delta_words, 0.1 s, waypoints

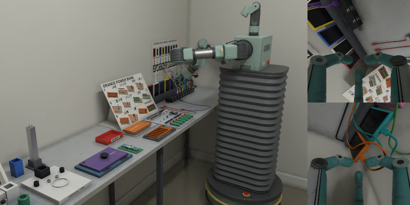R 356 482 2719, -29 91 30, -80 -41 45, 30, tips 0 -22 133, 22 13 132, -19 11 133. L 174 503 2121, -56 74 37, 62 67 -42, 30, tips 0 23 132, 20 -12 133, -20 -12 132. Base. Camera 679, 0 29 96, 100 0 0

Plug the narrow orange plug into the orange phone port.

R right 6 up 4 near 3 tipaway 0 close 2t500500500i498498501m500500500 L right 0 tipaway 0 open 1t500499500i500500499m499500500 B500500500
